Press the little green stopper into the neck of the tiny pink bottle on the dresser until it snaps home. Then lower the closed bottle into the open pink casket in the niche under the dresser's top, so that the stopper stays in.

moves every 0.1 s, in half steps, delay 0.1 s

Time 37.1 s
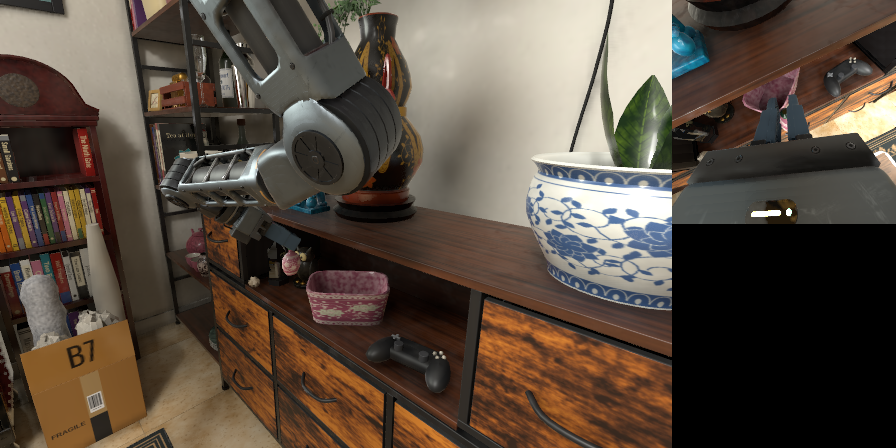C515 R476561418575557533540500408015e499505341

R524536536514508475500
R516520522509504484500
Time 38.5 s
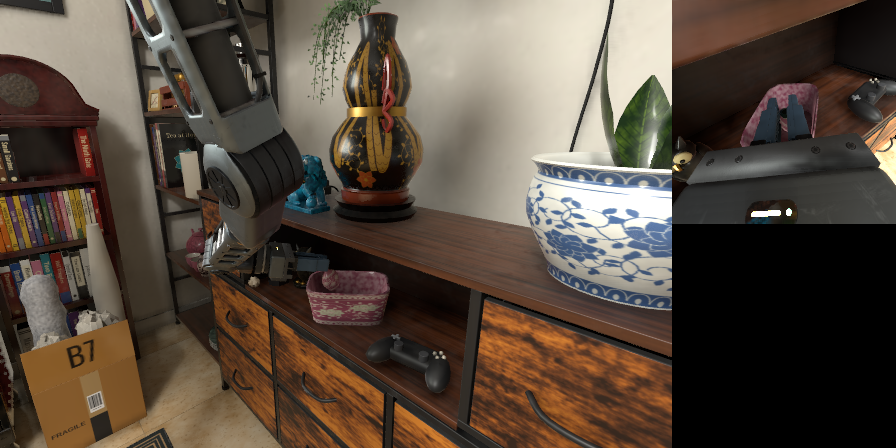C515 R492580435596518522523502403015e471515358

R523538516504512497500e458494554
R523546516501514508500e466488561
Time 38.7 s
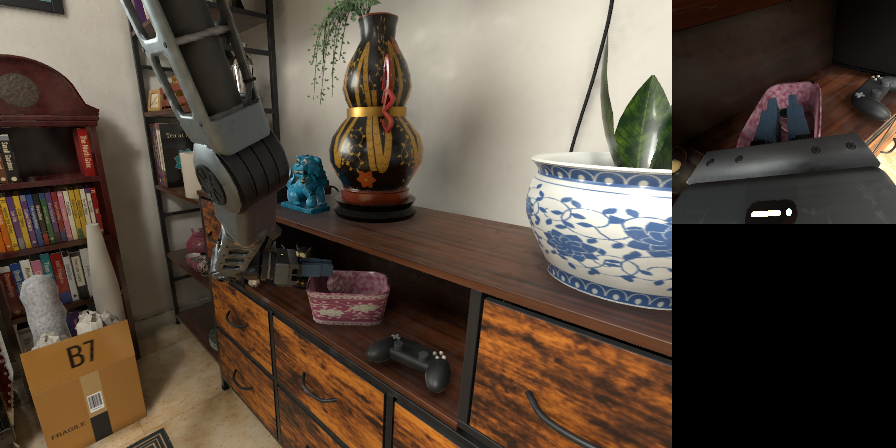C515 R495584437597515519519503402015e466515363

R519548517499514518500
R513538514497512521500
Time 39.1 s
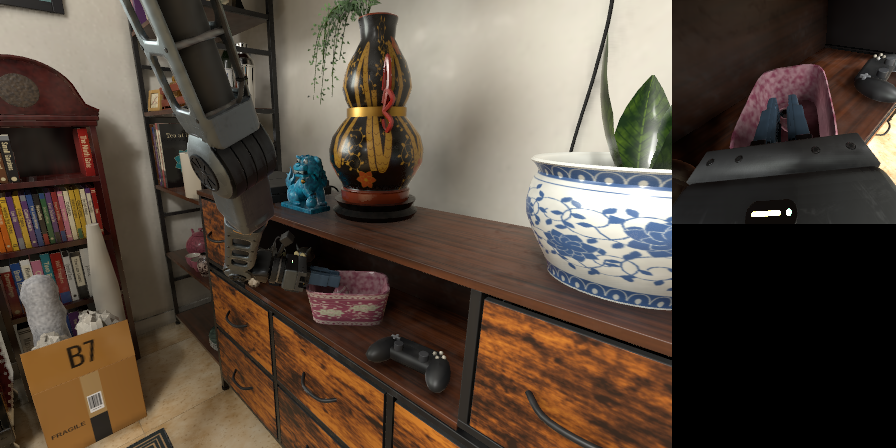C515 R498592440596526509509503400015e460513375

R505516503497504517500
R502514502498502513500
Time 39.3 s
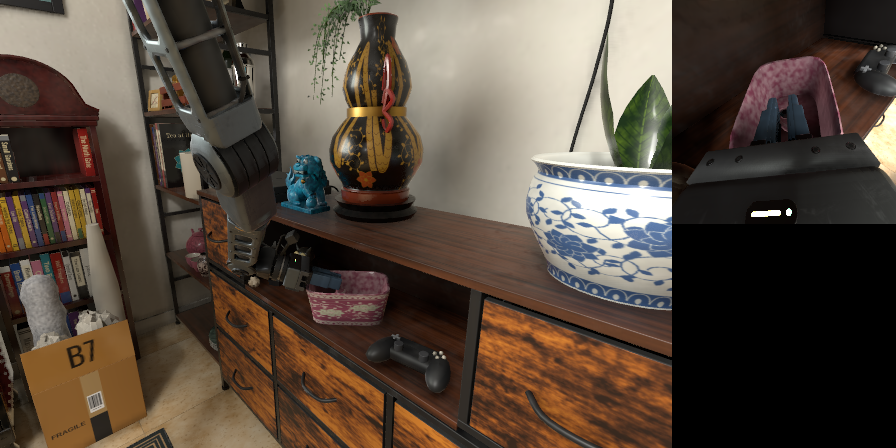C515 R499594440594533507506502400015e461512375

R502510502498502513500
R500508500498502511500
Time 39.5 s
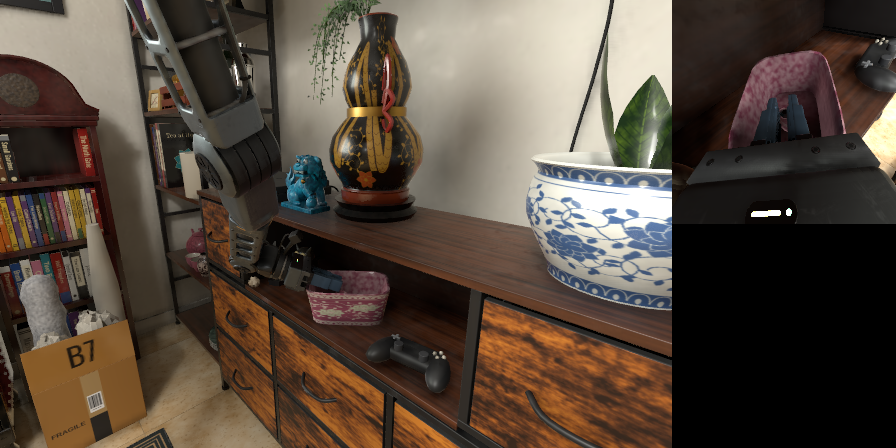C515 R499595441593537506506501400015e462512375

R500508500497500509500
R500508500499500508500
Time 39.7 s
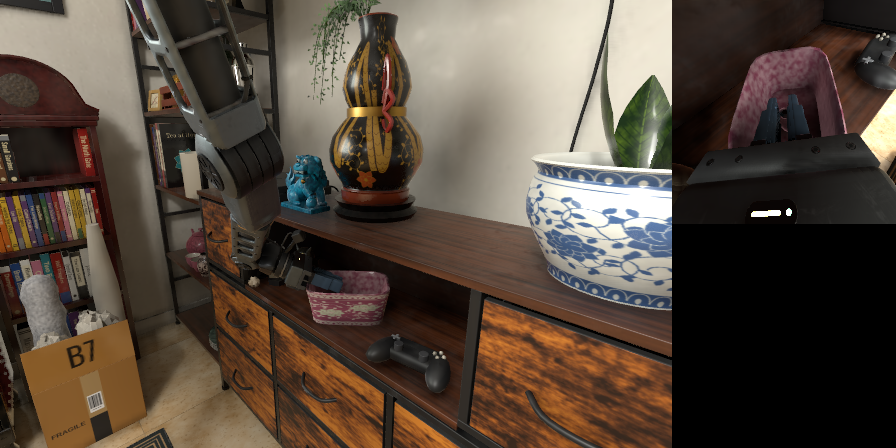C515 R499596441591540505505501400015e463512374

R500508500499500508500
hold
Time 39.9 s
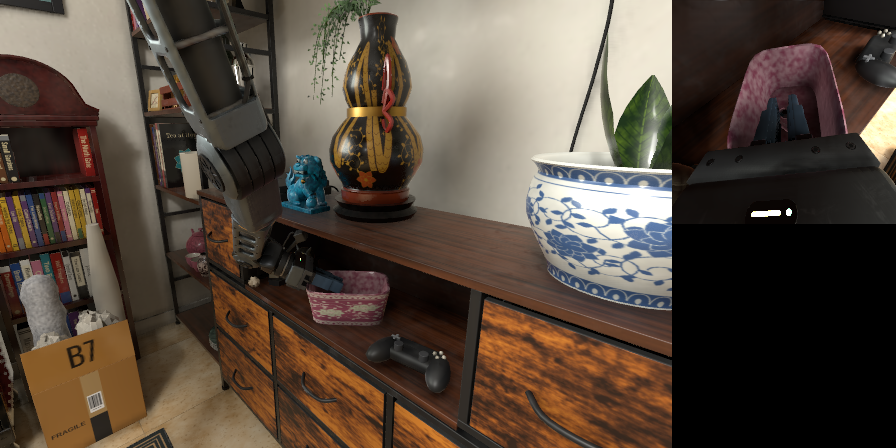C515 R500597441590544504505500400015e464513373

R498506498
hold
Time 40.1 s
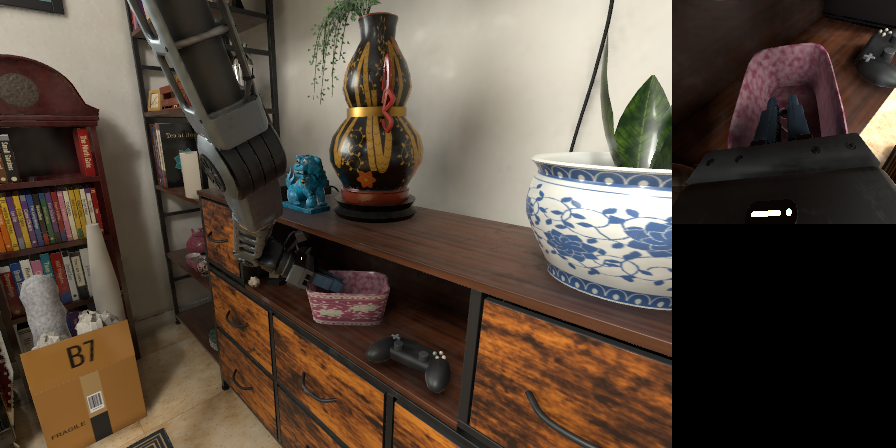C515 R500597441590544504505500400015e464513372

hold
R498504498
R498502498500500502511
hold
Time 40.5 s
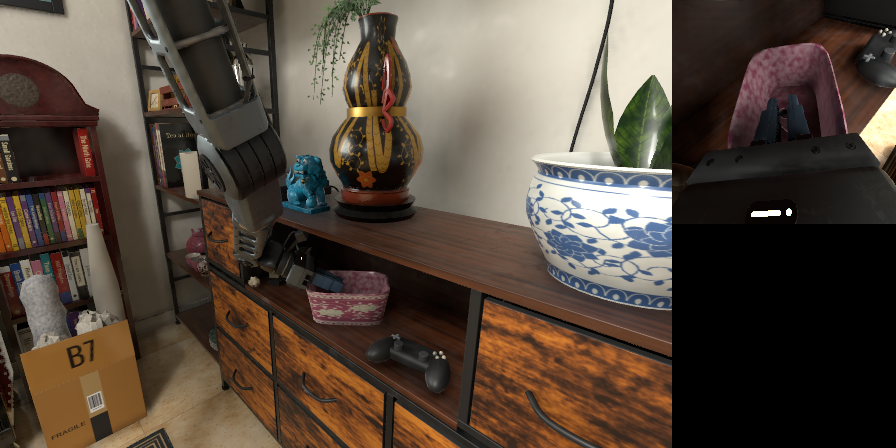C515 R500597441589544504505500400015e464513372

hold
hold
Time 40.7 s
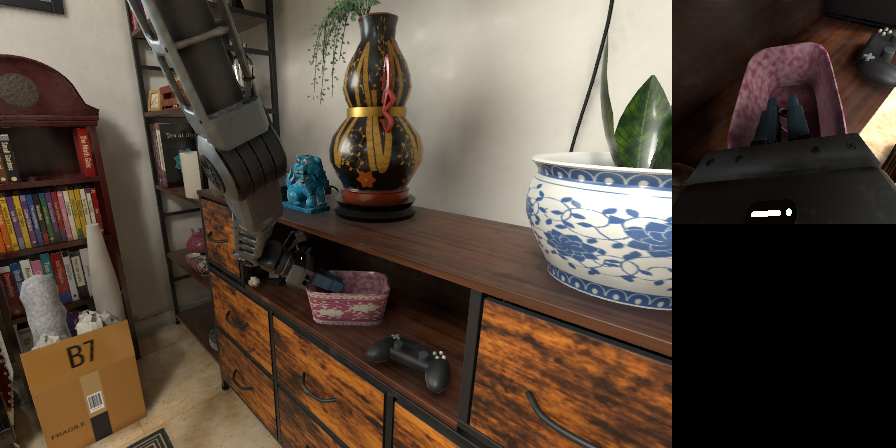C515 R500597441589545504505500400015e464513372

hold
hold
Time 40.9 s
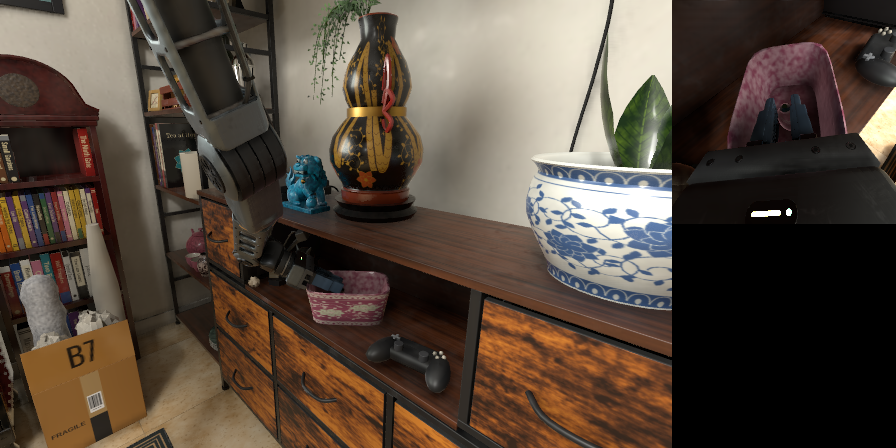C515 R499597441589545504505500400025e464513372

R500500498500500498500
R498496500501500494500
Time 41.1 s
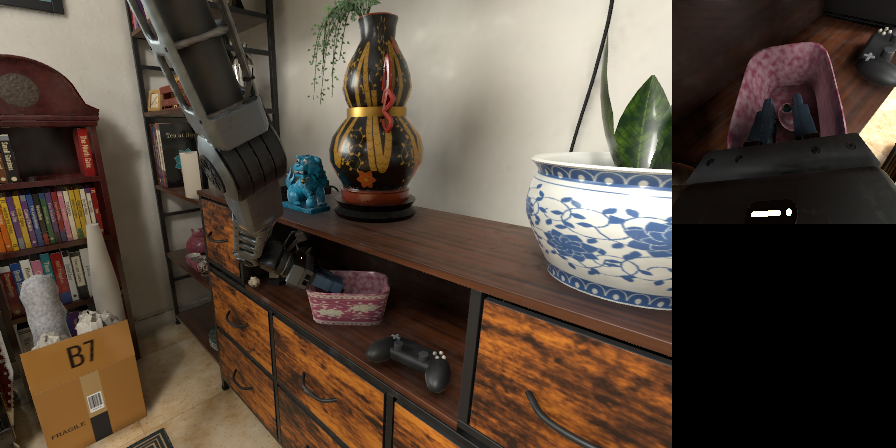C515 R499597441589545504505500400026e464513372

R498494502502500489500
R498492500502498487500
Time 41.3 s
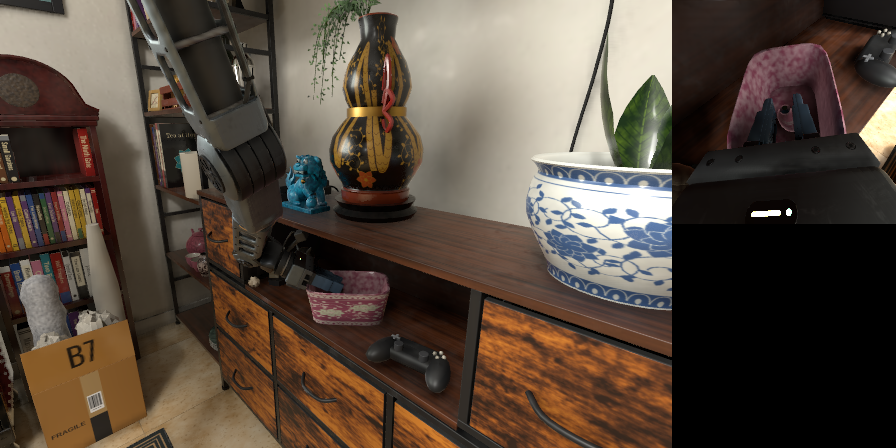C515 R499596441590544504505500400026e464513372

R500492500502498487500
R498492498504496487500
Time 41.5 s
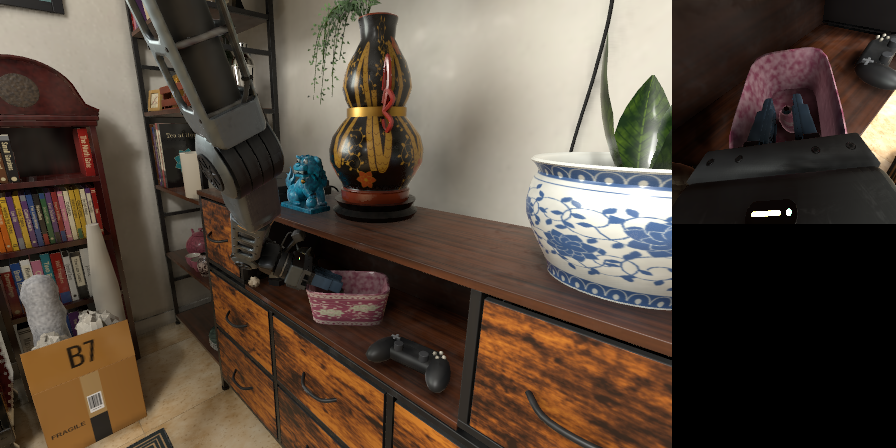C515 R499595441592539505505501400026e463512374

R498490498504496485500
R495488495504496485500
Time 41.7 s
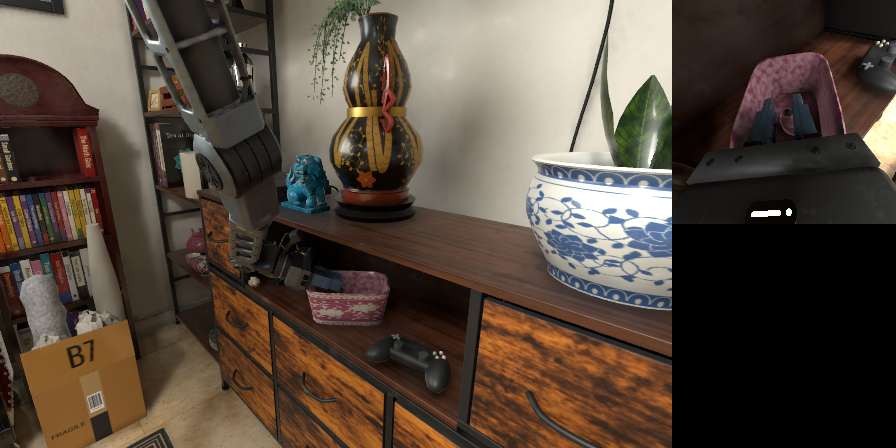C515 R499594441594535507507502400026e462512374

R495486495505494483500
R492482491505492481500
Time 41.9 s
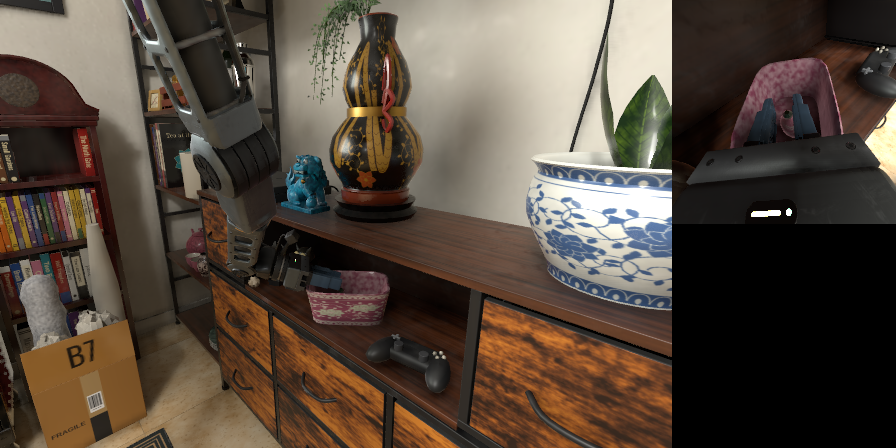C515 R499593441595529509509502400026e461512375

R488474488505490481519
R483464483503488483500
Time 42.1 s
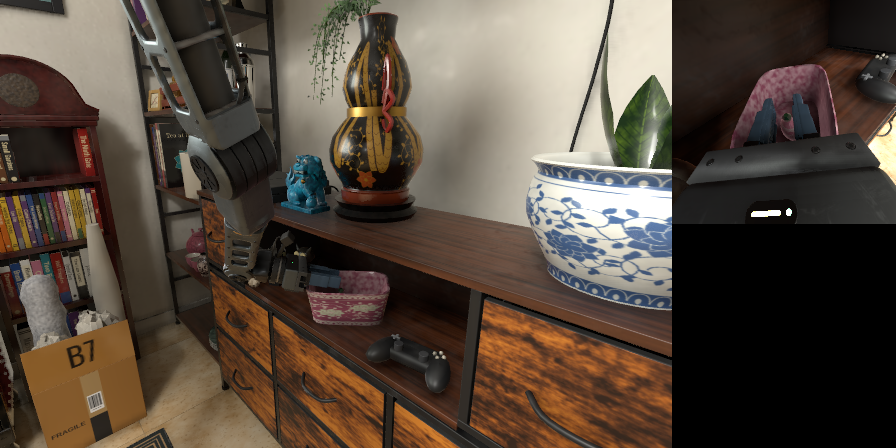C515 R498591440596524511511503401026e460513374

R476456478502486487500
R474456478497488496500e543512430
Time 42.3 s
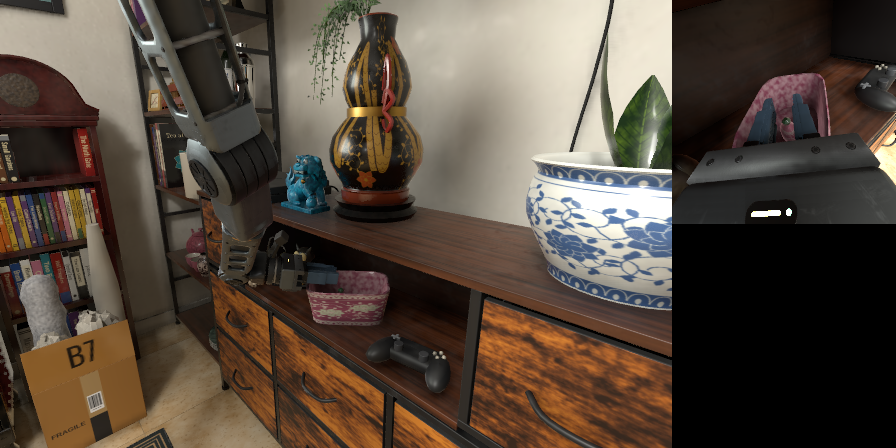C515 R496587438597516517516504401026e462515369

R472462480495490507500e548504437
R468462477492488515500e563496443
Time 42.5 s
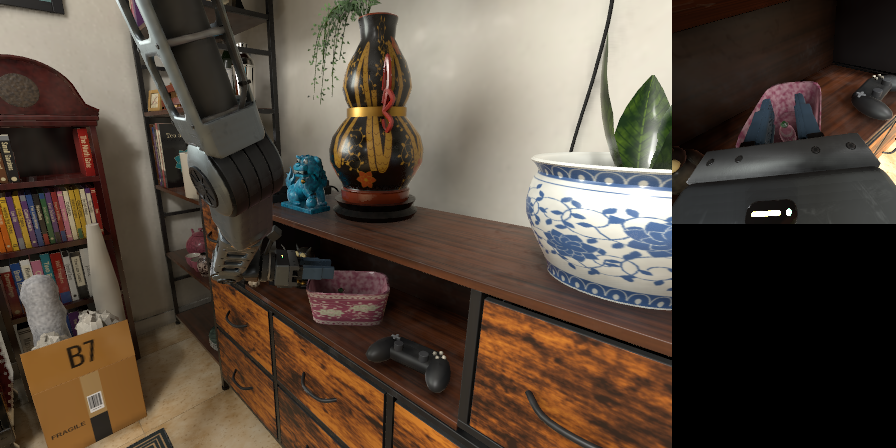C515 R493582436597515521521503402035e466516361

R460458468492486522500e567490438
R461458462492488522500e561488441
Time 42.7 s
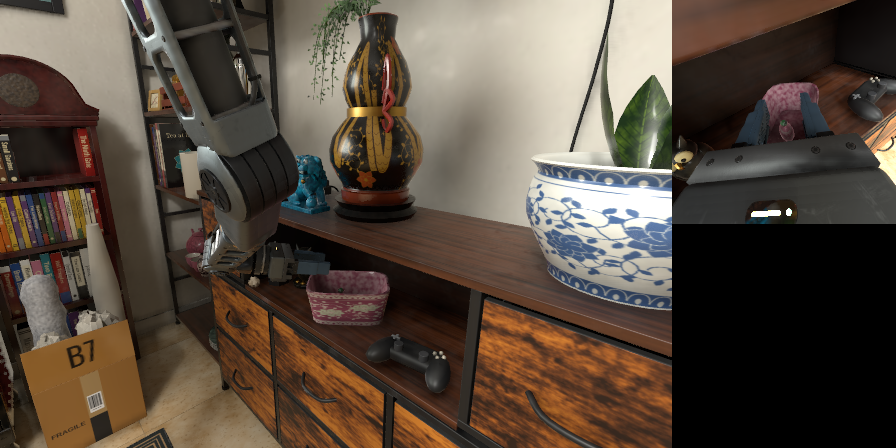C515 R490578434594521525525502403045e472516355

R463462464492488522500e555486454
R474476476494492515500
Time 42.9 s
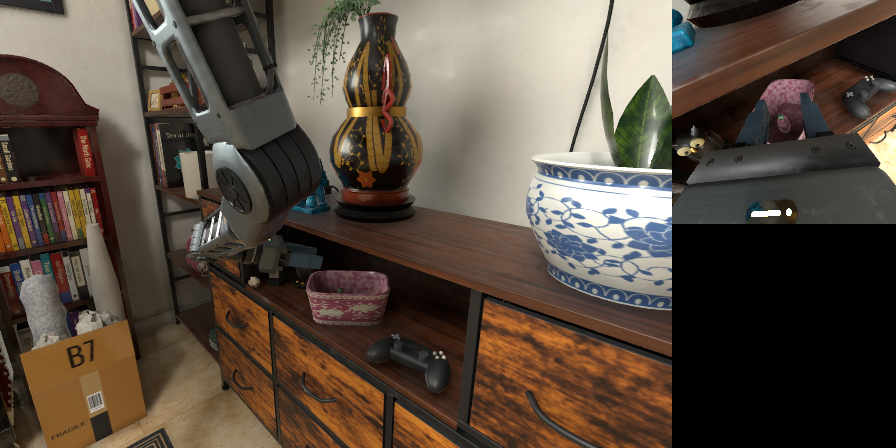C515 R485573430591530529530501405045e478515348

R490490490
hold
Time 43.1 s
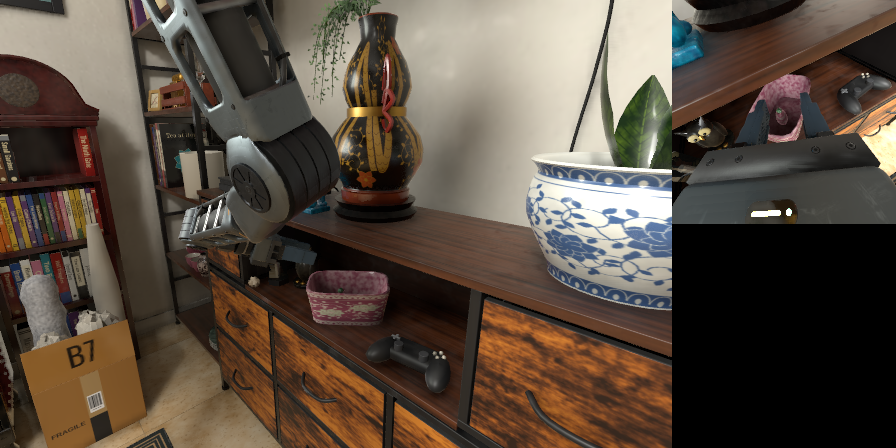C515 R482570427588537531533501406045e483513345

hold
hold
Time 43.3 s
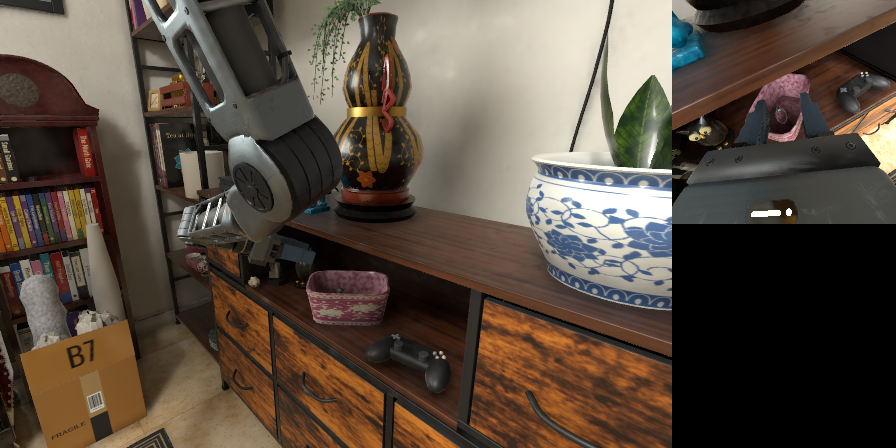C515 R482570427588537531533501406045e483513345

hold
hold
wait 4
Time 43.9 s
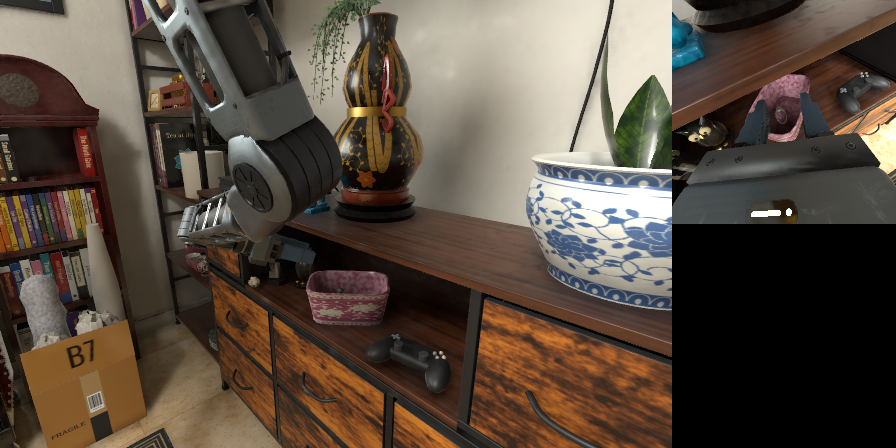C515 R482570427588537531533501406045e483513345

hold
hold
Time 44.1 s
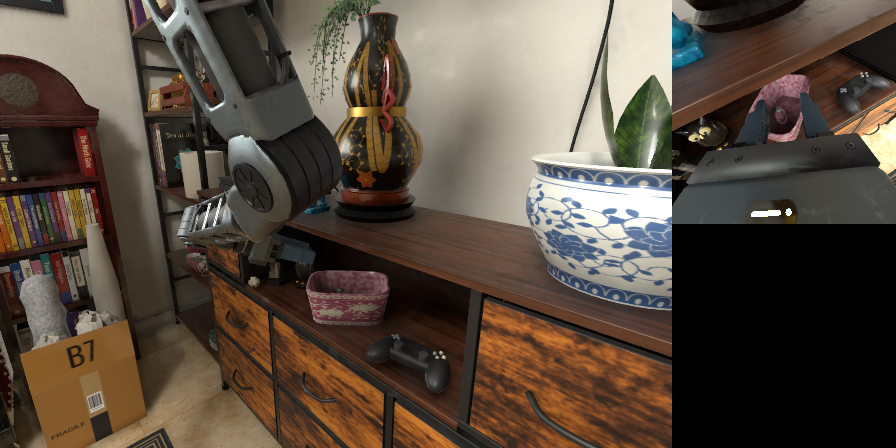C515 R482570427588537531533501406045e483513345

done
